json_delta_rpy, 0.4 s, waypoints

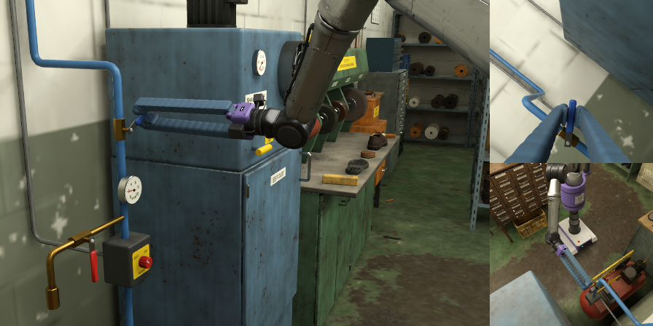R 1005 -578 1275, 100 -1 0, -1 -52 -85, 17. Camera 241 527 1465, 39 -89 -24, -92 -40 1

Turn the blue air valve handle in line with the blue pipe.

{"arm": {"position": {"x": 0.3, "y": 14.6, "z": 16.2}, "rotation": {"roll": -17.6, "pitch": -0.2, "yaw": 0.4}, "grip": 0.00}}
